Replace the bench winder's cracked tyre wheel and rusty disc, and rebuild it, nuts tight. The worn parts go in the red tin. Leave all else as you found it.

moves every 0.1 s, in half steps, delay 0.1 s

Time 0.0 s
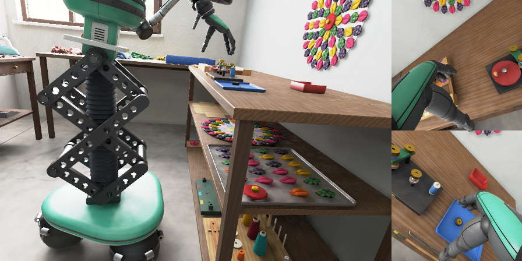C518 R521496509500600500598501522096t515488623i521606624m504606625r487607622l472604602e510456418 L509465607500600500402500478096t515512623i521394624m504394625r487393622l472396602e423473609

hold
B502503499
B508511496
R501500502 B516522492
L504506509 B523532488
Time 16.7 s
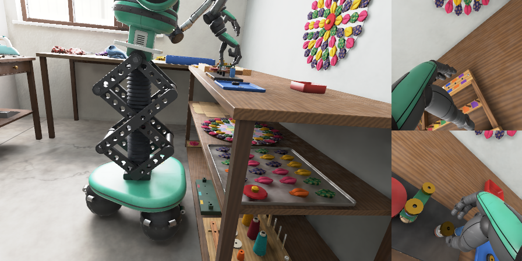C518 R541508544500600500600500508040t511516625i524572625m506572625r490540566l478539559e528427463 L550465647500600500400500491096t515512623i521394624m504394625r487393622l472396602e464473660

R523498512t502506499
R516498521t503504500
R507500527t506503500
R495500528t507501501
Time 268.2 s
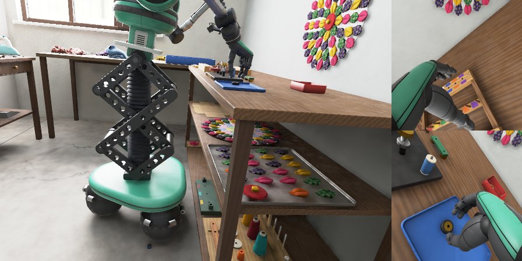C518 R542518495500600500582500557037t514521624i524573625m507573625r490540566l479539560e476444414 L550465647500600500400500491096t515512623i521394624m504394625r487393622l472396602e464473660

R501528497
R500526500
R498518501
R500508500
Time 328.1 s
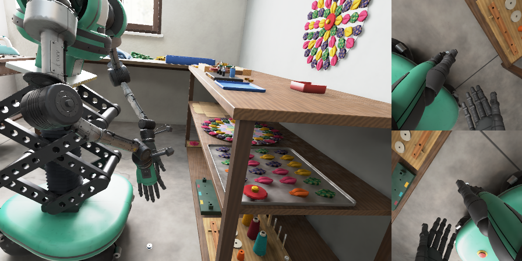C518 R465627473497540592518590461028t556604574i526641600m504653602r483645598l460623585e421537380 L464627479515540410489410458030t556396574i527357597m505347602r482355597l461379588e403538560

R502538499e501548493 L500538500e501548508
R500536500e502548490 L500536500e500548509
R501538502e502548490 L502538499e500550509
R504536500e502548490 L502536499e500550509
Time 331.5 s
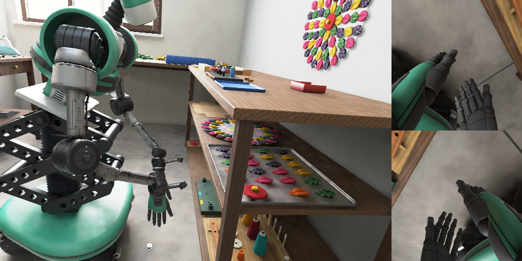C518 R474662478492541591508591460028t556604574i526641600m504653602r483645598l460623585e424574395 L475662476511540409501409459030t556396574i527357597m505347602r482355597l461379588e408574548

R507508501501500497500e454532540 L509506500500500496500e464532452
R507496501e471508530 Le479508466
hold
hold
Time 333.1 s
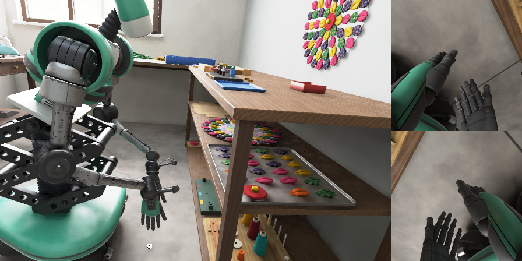C518 R468665477493541591509591460028t556604574i526641600m504653602r483645598l460623585e406582401 L468665475511540409499409459030t556396574i527357597m505347602r482355597l461379588e392582537

hold
hold
R497524499499500498500 L497524499502500499500
R495548498497500499500e520504506 L495548498504500498500
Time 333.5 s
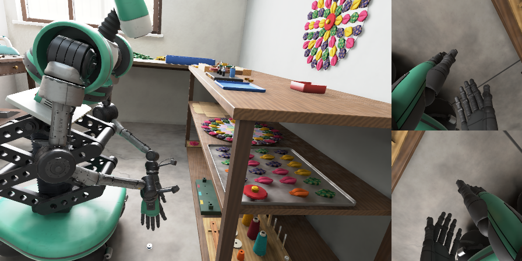C518 R468666477493541591509591460028t556604574i526641600m504653602r483645598l460623585e406582401 L468665475511541409499409459030t556396574i527357597m505347602r482355597l461379588e392582537

R493558499497502499500e532504504 L494558496504500498500e529506496
R496556495497502497500e530504509 L493558499504500498500e536504502
R494556496495500498500e533504512 L494558502504500500500e540504502
R495558498495500498500e535504515 L494556501504498500500e538504492
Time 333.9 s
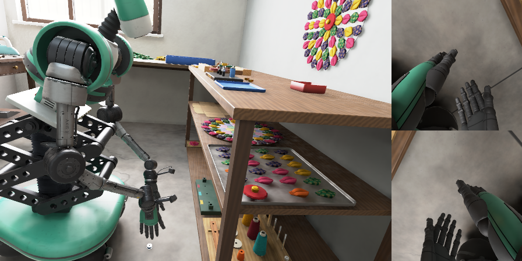C518 R466678476494543590511590458028t556604574i526641600m504653602r483645598l460623585e412583403 L467678475512542410498410457030t556396574i527357597m505347602r482355597l461379588e398583536

R496558495 L496556500506498498500e535504480
R494556496497502497500 L495556498506500498500
R492556497495502498500 L495556498506500499500
R493554499 L493554499
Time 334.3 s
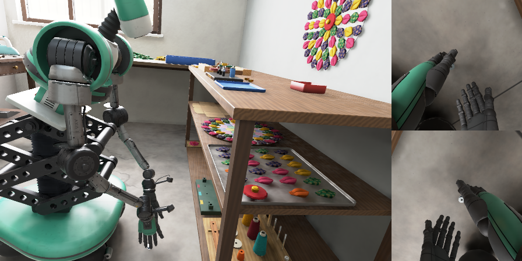C518 R465691476495545589512589456028t556604574i526641600m504653602r483645598l460623585e419583408 L466691474513545412497411454030t556396574i527357597m505347602r482355597l461379588e407584532

R497532499497500499500 L496532500
R499510498 L498510501502500499500
L500502500
hold
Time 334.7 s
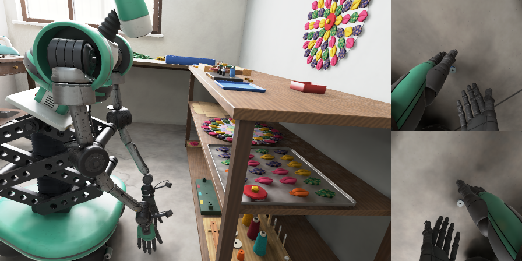C518 R465697476496546589512588455028t556604574i526641600m504653602r483645598l460623585e424584415 L465697474513546412497412453030t556396574i527357597m505347602r482355597l461379588e413584526

hold
R500500500i500500499
Rt502498501i502501499
Rt506495503i504503496m501501499r499501499l499500500
Rt509491507i507505493m501503497r497502498l497500499
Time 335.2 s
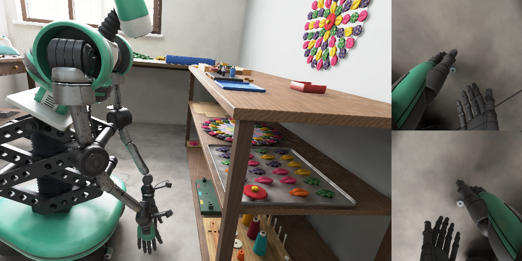C518 R465697475496546588512588454028t556603575i527640601m504653602r483645598l460623585e424583415 L465697474513546412497412453030t556396574i527357597m505347602r482355597l461379588e413583526

Rt508490508i506505493m501503496r495502497l493501498
Rt505491508m501503497r496502497l492501497
Rt505492506i502504495
Rt502496503
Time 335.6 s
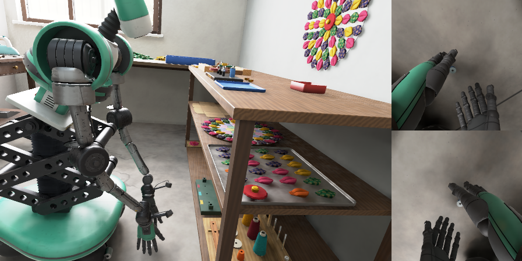C518 R465697475496547588512588454043t565592584i533644596m505657597r478647595l453624582e424584415 L465697474513546412497412453030t556396574i527357597m505347602r482355597l461379588e413583526

Rt502498501
Rt503499499l499501498 B500501500
Rt502498501 B501507500
B503518500
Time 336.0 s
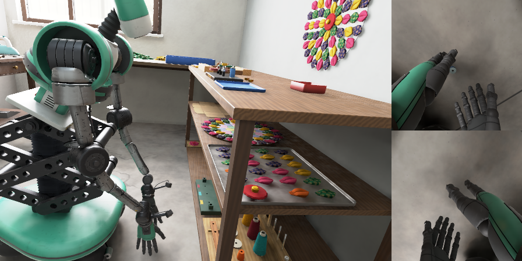C518 R465697476496546588512588454048t568589585i534646593m506657597r478648593l451622584e424584415 L465697475513547412497412453030t556396574i527357597m505347602r482355597l461379588e413583526

B505531500
B507543500
B508552500
B509558500
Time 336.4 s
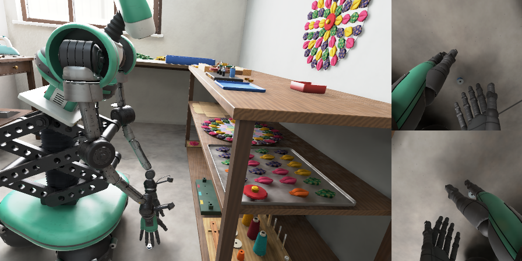C518 R466697491496546589512588454049t569588587i534646593m506657597r478648593l451622584e425584427 L466697490513547413497412453030t556396574i527357597m505347602r482355597l461379588e414583538

B510561500
B510561500
B509557500
B508551500
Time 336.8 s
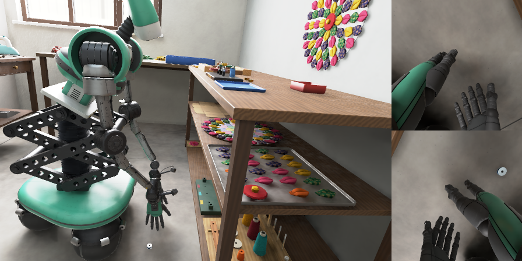C518 R467697518495547588512588454049t569588587i534646593m506657597r478648593l451622584e426583454 L467697517513546412497412453030t556396574i527357597m505347602r482355597l461379588e416583565

B507543500
B506533500
B503520500
B501508500
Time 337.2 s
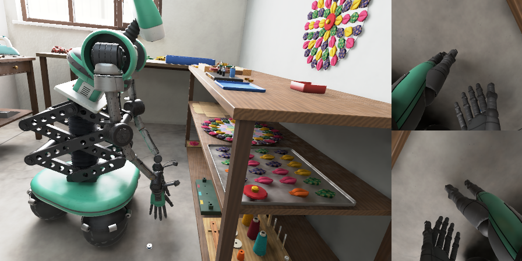C518 R469697535496547588512588454049t569588587i534646593m506657597r478648593l451622584e428584473 L469697534513546412497412453030t556396574i527357597m505347602r482355597l461379588e417583585

hold
hold
hold
hold
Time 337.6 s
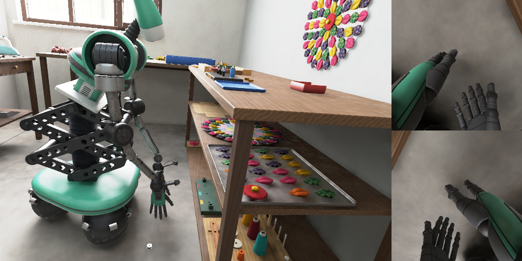C518 R469697536496546588512588454049t569588587i534646593m506657597r478648593l451622584e428583475 L469697535513546412497412453030t556396574i527357597m505347602r482355597l461379588e417583586

R489500481498486496500 L501498493
R481500460495472493500 L502496488
R478498453495466493500 L503496486
R476498454495464493500 L503496486497500499500
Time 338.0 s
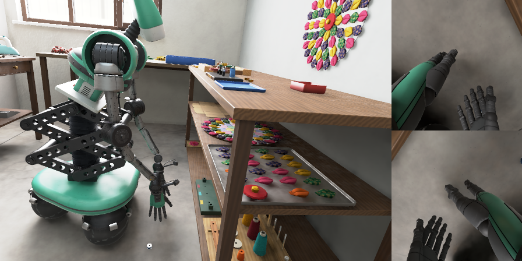C518 R465697531485549586521586454049t569588587i534646593m506657597r478648593l451622584e427583472 L469697533513546412497412453030t556396574i527357597m505347602r482355597l461379588e417584586

R476500454495466493500 L503496486
R476500456495466493500 L503496488
R476498456495466493500 L503494488
R476498456495466493500 L503494486
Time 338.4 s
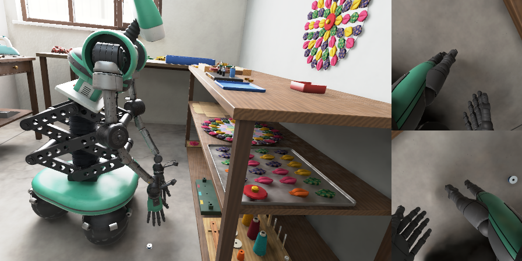C518 R459697520466553577537583459049t569588587i534646593m506657597r478648593l451622584e426583464 L470696530513545412496411454030t556396574i527357597m505347602r482355597l461379588e418583584

R475500456495466493500 L502496484
R475500456495466493500 L503496486497500499500
R475498456495466493500 L503496488
R476500456495466493500 L503496488
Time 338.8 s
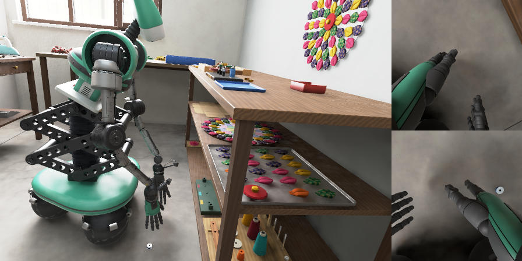C518 R453698510451558564551579467049t569588587i534646593m506657597r478648593l451622584e425581457 L470695527513544411496411455030t556396574i527357597m505347602r482355597l461379588e418583583

R480504459495468493500 L503496486e507500501
R481508462493472494500 L501496487e511500504
R482508464491472495500 L503496488
R484508463491472493500 L503496488499500498500
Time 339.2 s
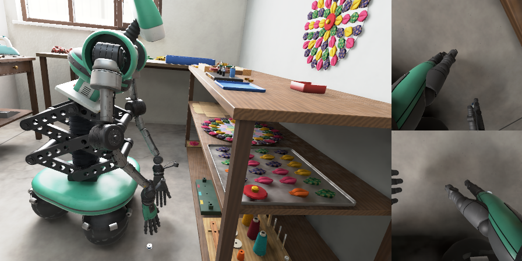C518 R448699501440564549561575477049t569588587i534646593m506657597r478648593l451622584e424580452 L471694524513544411496411455030t556396574i527357597m505347602r482355597l461379588e419583583

R482510464491472493500 L503496486
R482510464491472495500 L503496486
R482510464491472495500e508496488 L503494486498500501500e509500500
R481510462491472495500 L503494486e510498502
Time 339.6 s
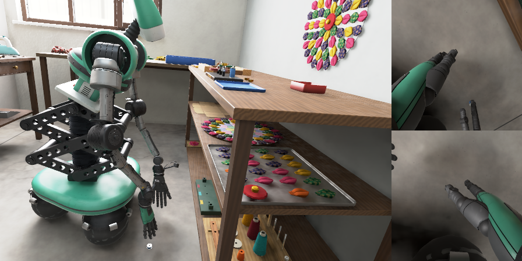C518 R444701492435569531569571486049t569588587i534646593m506657597r478648593l451622584e425579450 L471693521514544411496411455030t556396574i527357597m505347602r482355597l461379588e420583581

R480510463491472495500 L503496486
R480510465491472495500 L503496486499502498500
R480510463491472493500 L503496486
R481510462491474493500 L503496488497500499500
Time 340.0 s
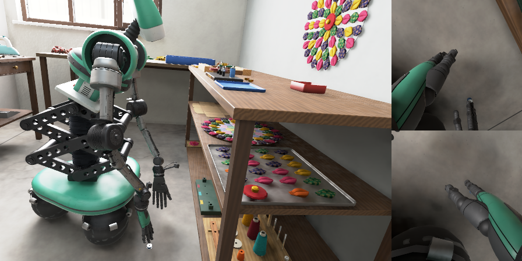C518 R440704483433574511574568497049t569588587i534646593m506657597r478648593l451622584e425578448 L472692518513543411495410456030t556396574i527357597m505347602r482355597l461379588e422583580

R480510463491474495500 L503496488e509498500
R481510467493474494500 L503496488e510498502
R489506479496482495500 L500496491e504498500
R495502493497494499500
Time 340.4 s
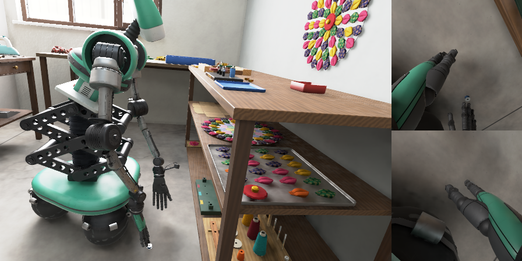C518 R435706475436577495576564507049t569588587i534646593m506657597r478648593l451622584e424578446 L472692515513542410495410457030t556396574i527357597m505347602r482355597l461379588e423582580

R500500500
hold
hold
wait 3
R500498500
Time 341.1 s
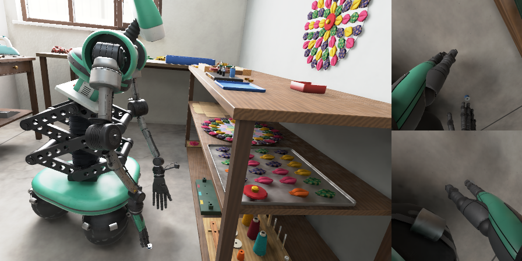C518 R435707475436577493576564508049t569588587i534646593m506657597r478648593l451622584e424578446 L472692515513542410495410457030t556396574i527357597m505347602r482355597l461379588e423582580

hold
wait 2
R498506505
R496514511
R498516510
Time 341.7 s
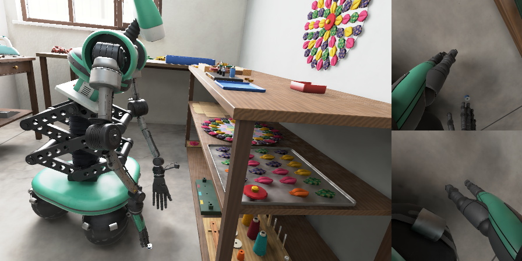C518 R435707475436577493576564507049t569588587i534646593m506657597r478648593l451622584e424578447 L472692515513542410495410457030t556396574i527357597m505347602r482355597l461379588e423582580

R499512503
R501510502
R500508500
hold
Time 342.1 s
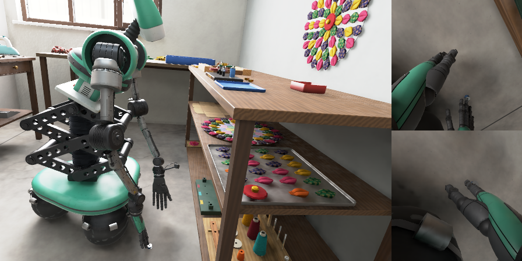C518 R435710476436577493576564508049t569588587i534646593m506657597r478648593l451622584e425579451 L472692515513542410495410457030t556396574i527357597m505347602r482355597l461379588e423582580

R500502500 L500500500
hold
hold
hold
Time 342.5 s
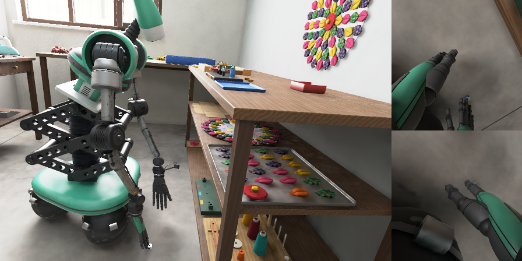C518 R435711476436577493576564508049t569588587i534646593m506657597r478648593l451622584e425580452 L472692515513542410495410457030t556396574i527357597m505347602r482355597l461379588e423582580

hold
R499500498m500499500
hold
Rm500499500
hold
Rm500500501
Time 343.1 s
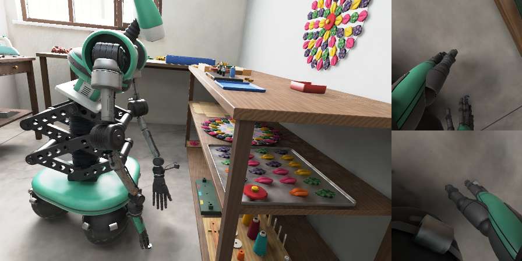C518 R435711476436577493576564508049t569588587i534646593m506657597r478648593l451622584e425580452 L472692515513542410495410457030t556396574i527357597m505347602r482355597l461379588e423582580

hold
R497498499
R496498500
R493498499
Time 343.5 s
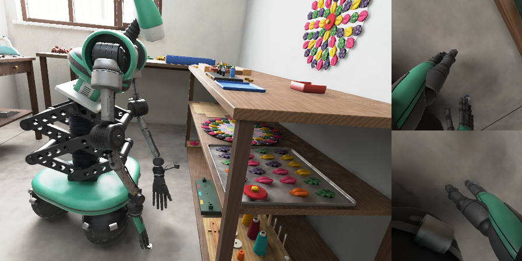C518 R435711476436577493576564508049t569588587i534646593m506657597r478648593l451622584e425580452 L472692515513542410495410457030t556396574i527357597m505347602r482355597l461379588e423582580

R491498500
R491500500
R494500501
R494500501
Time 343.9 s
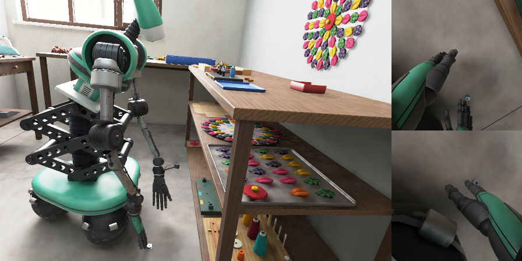C518 R433711476436577493576564508049t569588587i534646593m506657598r478648593l451622584e424580452 L472692515513542410495410457030t556396574i527357597m505347602r482355597l461379588e423582580

R493502499
R493502499
R494502501
R494502501
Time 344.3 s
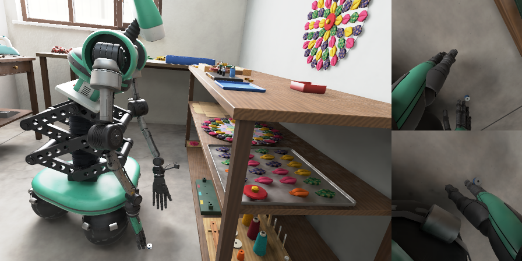C518 R432711476436577493576564508049t569588587i534646593m506657598r478648593l451622584e423580452 L472692515513542410495410457030t556396574i527357597m505347602r482355597l461379588e423582580

R493500499
R495500498
R495500498
R496500500
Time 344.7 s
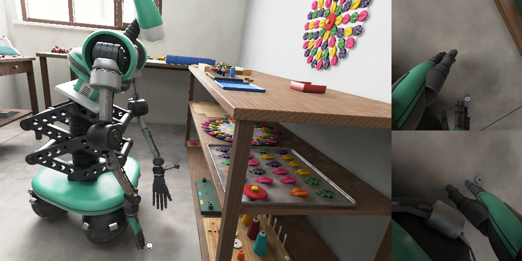C518 R430711476436577493576564508049t569588587i534646593m506657598r478648593l451622584e423580452 L472692515513542410495410457030t556396574i527357597m505347602r482355597l461379588e423582580

R496500500
R496500500
hold
hold
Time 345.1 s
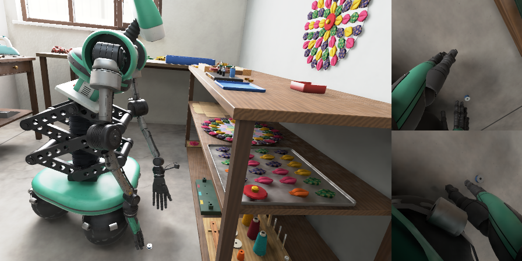C518 R429711476436577493576564508049t569588587i534646593m506657598r478648593l451622584e422580452 L472692515513542410495410457030t556396574i527357597m505347602r482355597l461379588e423582580

hold
R508490499501500502500
R517480499500500504500
R528480499500500504500
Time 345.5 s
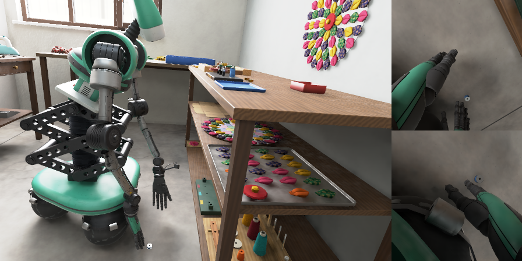C518 R430710475435576494576565508049t569588587i534646593m506657598r478648593l451622584e422579451 L472692515513542410495410457030t556396574i527357597m505347602r482355597l461379588e423582580

R532486497500500504500
R531494495
R526500495
R514506498
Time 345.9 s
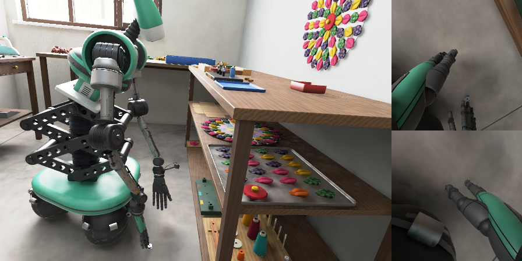C518 R436708474433574493574567507049t569588587i534646593m506657598r478648593l451622584e426578449 L472692515513542410495410457030t556396574i527357597m505347602r482355597l461379588e423582580

R506510499
R500510500
R500510500500500500500
hold
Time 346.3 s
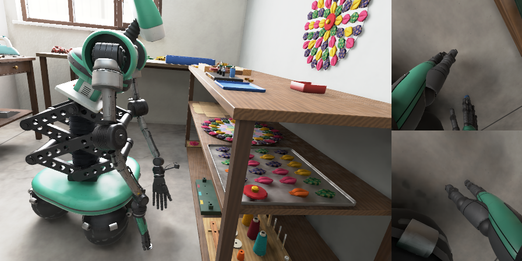C518 R438710474433574493574567508049t569588587i534646593m506657598r478648593l451622584e428579452 L472692515513542410495410457030t556396574i527357597m505347602r482355597l461379588e423582580

hold
hold
hold
R499500498
R500500496
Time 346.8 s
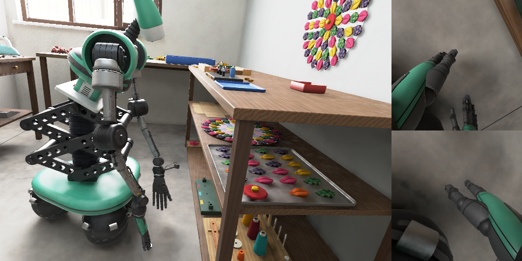C518 R438710474434575493575566508049t569588587i534646593m506657598r478648593l451622584e428580453 L472692515513542410495410457030t556396574i527357597m505347602r482355597l461379588e423582580

R499500494
R499500492m499500500
R499500492
R499500492
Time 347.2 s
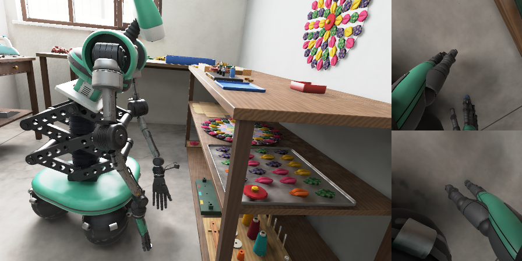C518 R438710473434575493575566508049t569588587i534646593m507657597r478648593l451622584e428580452 L472692515513542410495410457030t556396574i527357597m505347602r482355597l461379588e423582580

R499500494m497500500
Rm497500501
hold
hold
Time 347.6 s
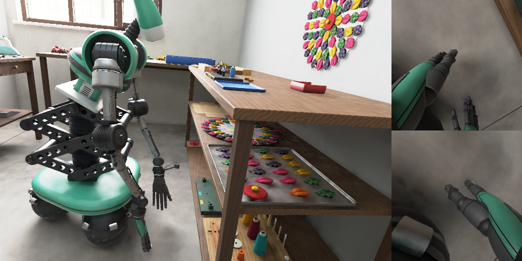C518 R438710472434575493574566508049t569588587i534646593m504658596r478648593l451622584e428580452 L472692515513542410495410457030t556396574i527357597m505347602r482355597l461379588e423582580

Rm501499502
hold
hold
Rm502499501
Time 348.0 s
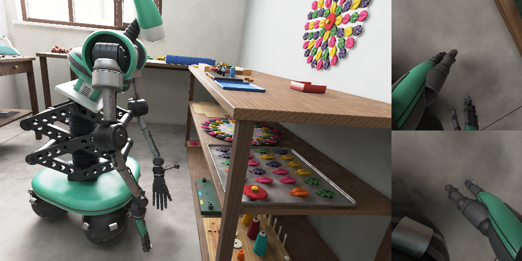C518 R438710472434575493574567507049t569588587i534646593m504658597r478648593l451622584e428580452 L472692515513542410495410457030t556396574i527357597m505347602r482355597l461379588e423582580

hold
R500500500m502499502
R500500496m502498502
R500500496m503498502
